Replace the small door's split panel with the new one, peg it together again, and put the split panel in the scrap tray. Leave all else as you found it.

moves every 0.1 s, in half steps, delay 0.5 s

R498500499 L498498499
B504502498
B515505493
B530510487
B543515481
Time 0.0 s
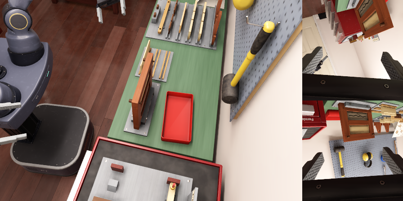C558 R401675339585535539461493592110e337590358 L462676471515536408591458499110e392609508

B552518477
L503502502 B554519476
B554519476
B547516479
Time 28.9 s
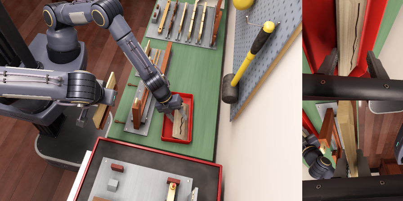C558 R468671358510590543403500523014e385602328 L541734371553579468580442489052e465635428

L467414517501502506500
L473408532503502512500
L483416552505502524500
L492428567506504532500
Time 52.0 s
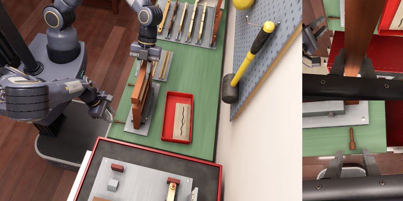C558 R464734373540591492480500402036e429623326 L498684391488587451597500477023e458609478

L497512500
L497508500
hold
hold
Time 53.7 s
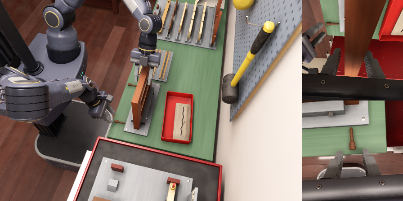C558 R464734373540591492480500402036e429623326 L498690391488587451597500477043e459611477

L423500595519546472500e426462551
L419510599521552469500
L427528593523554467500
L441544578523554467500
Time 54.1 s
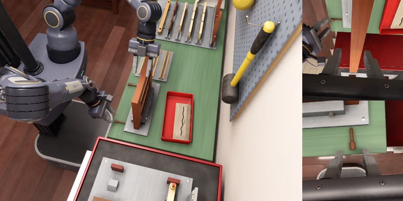C558 R464734373540591492480500402036e429623326 L495678395489588455595496469035e453606481

L458566561521554469500
L476580542521554469500
L492598527523554467500
L501610516523554467500
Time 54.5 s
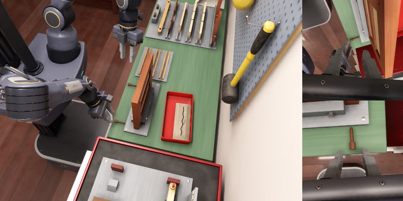C558 R464734373540591492480500402036e429623326 L479680415497596471576483437035e436598491

L506614509520552467500
L508614506520552467500
L508600503517546471500
L505586504517540475500
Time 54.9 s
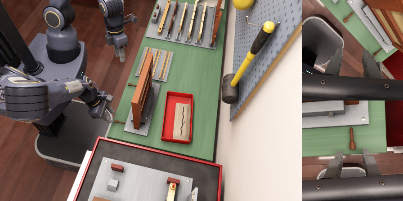C558 R464734373540591492480500402036e429623326 L474697425511598485540482410035e434597491

L505574504514536478500
L503558502512528481500
L503538500505520486500
L502520501503510492500
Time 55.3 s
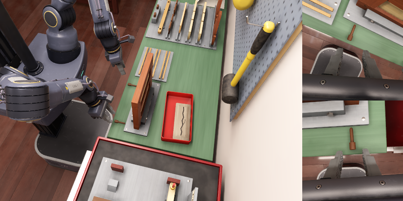C558 R464734373540591492480500402036e429623326 L475720426529595491502490400035e447601476

hold
L500498500
hold
R500502500500500500490 L501500498498500499490
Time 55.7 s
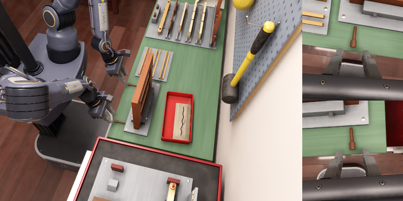C558 R464734373540591492480500402036e429623326 L476733426539592492481500402035e456608464

R503512500 L504510498
R507522498 L510522497
R510528497 L512528497
R511528498500498500500 L512528497
R510524500 L510524497
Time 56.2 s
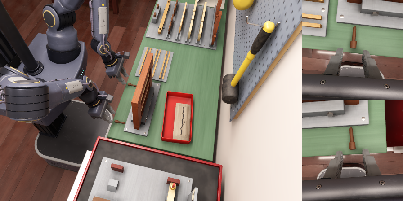C558 R464734373540591492480500402036e429623326 L476734426540591492479501402035e458609463

R506518499 L507518498
L503508500
R500500500
hold
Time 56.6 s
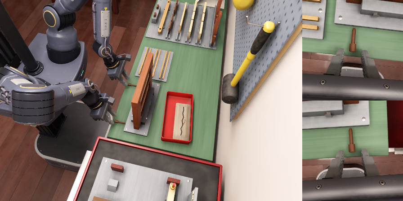C558 R466739372540591492480500402026e433629325 L478739426540591492479500402026e463614462

R499498502500500500474 L497498500500500500474
hold
hold
L499500502
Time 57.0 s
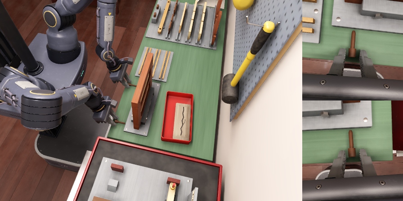C558 R467742372540591492480500402026e435631324 L480742425540591492479500402025e465617461

hold
hold
hold
hold
hold
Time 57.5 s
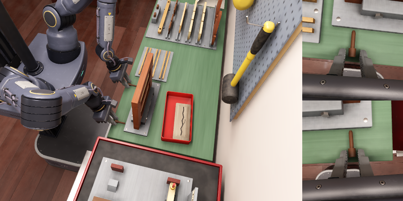C558 R467742372540591492481500402013e435631324 L480742425540591492479500402015e465617461

hold
R499500502 L499500502
L500502503
R500500503
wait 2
R499486502 L500488503
R499470502 L500472503500500500500
R499442502 L499442502
R500420500500502497500 L499418502500500497500
R502404501498502496500 L500404500498500496500
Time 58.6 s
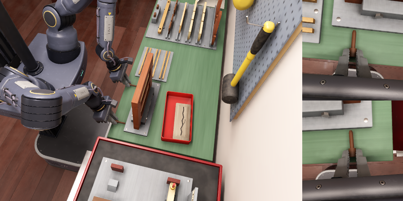C558 R467742372540591492480500402012e435631325 L480742425540591491479500402012e465617461

R503400500499502494500 L503400500498502493500
R504400501498502493500 L506400502498502493500
R507400500498502493500 L506400499498502493500
R507396500498502493500 L507396500499502492500
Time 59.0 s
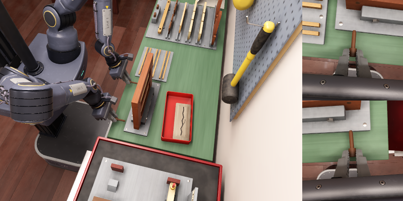C558 R468731372541591492480500402012e427620327 L480731426541591491479500402012e456607465

R507402500499502494500 L507400500500502493500
R517416498499502494500 L517414498499502494500
R528436493499500494500 L528436493
R533462493 L533464493500500497500
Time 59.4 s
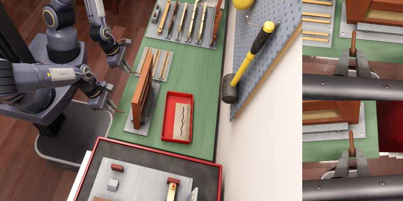C558 R469710372545589490479500402012e408605332 L482710425545589489478499402012e438597478

R528484493 L529484495
R516498495 L517496498
L506498499
hold
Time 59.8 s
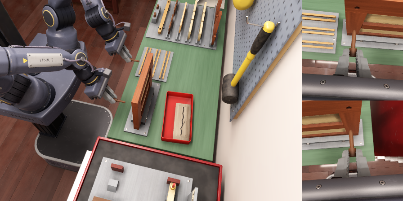C558 R473692372548587489478500402012e394599335 L485692425548587488477499403012e427594487

hold
hold
R502498501500502500500 L501500498
R506498499 L505500496
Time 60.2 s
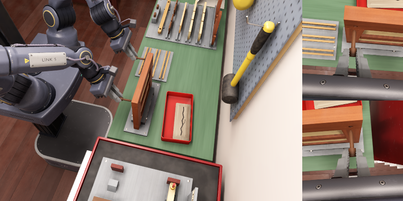C558 R477691371549587489478500402012e396600334 L490690424549586488477500403012e428594486

R510498497500502500500e513508492 L508500496
R511498498 L510500497
R511498498 L511498498500500500500
R512498497 L514498498
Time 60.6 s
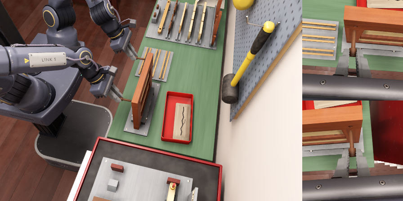C558 R477690371549587489478500403012e396600335 L490690424549586488477500403012e429594486

R514498495 L514498498
R516498495 L517498498
R512500497 L512498497
R508500499
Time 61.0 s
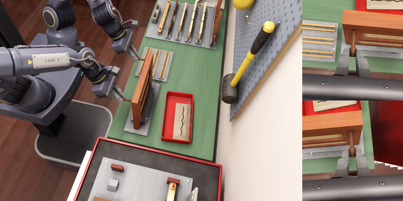C558 R480690370548587489477500403012e399601333 L492690423549586488477500403012e430595485

L504500498
hold
R506498499 L506498499
R512498497 L512498497
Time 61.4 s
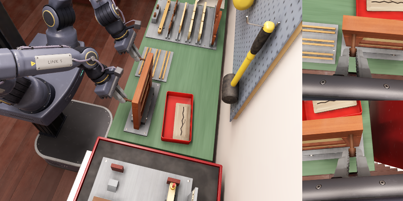C558 R481690370548587489477500403012e400602333 L494690423548587488477500403012e432595484

R522498494 L522498494
R528500493 L528498493
R530500493 L529500495
R528498493 L526500495
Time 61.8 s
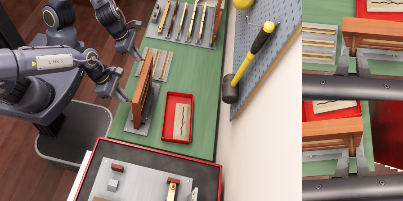C558 R482690370548587488477500403012e401602333 L494690423548587488477500403012e432595484

R522498494 L522498494
L515498497
R512500497
hold
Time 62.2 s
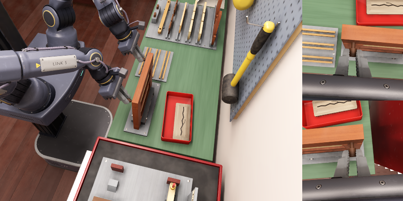C558 R486690368548587489477500403012e404603332 L498690422548587489477500403012e435596483

hold
R506498499 L504498498
R500498500498500496524 L498500499500500497524
R497498500 L497500500
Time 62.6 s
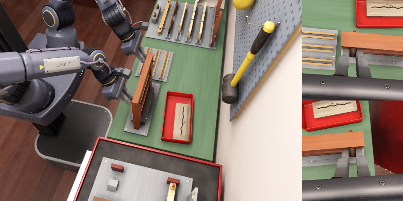C558 R487690368547587489477500403012e405604332 L500690421548587489477500403012e436596482

hold
hold
hold
hold
R496496502 L496496502
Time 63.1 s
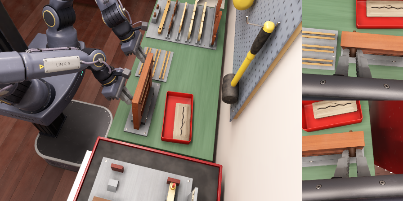C558 R487690368548587488477500403012e404603332 L500690421548587489477500403012e435596482

R493486502 L490486503
R484472505 L482474504
R467452507 L466452509
R447440510 L449438514
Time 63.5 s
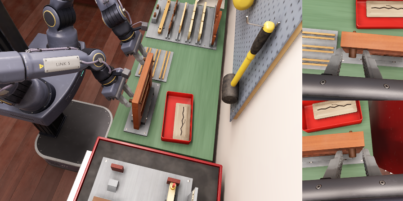C558 R487690368549586488477500403036e404603332 L500690421549587489477500403036e435596482

R430444512 L431442521
R424458510 L428458525
R438472508 L441472521
R461484505 L462484514
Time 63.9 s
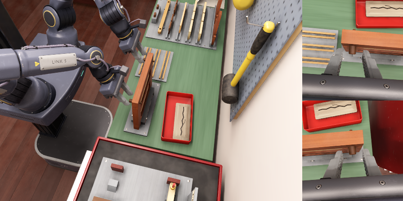C558 R484685369549586488477500403036e398601334 L497685422549587489477500403036e431595485

R483494502 L484494505
L494498501
hold
hold
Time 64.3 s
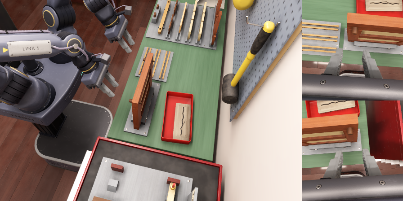C558 R470675371549586488477500403036e379595341 L483675427549586488477500403036e417593494

hold
hold
hold
hold
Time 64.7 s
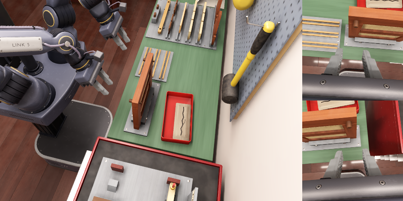C558 R468675371549586488477500403036e376594342 L481675427549586488477500403036e415593495

hold
hold
hold
hold
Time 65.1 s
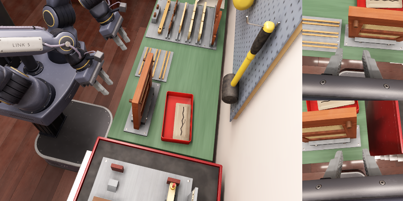C558 R468675371549586488477500403036e376594342 L481675427549587489477500403036e415593495

hold
hold
hold
hold
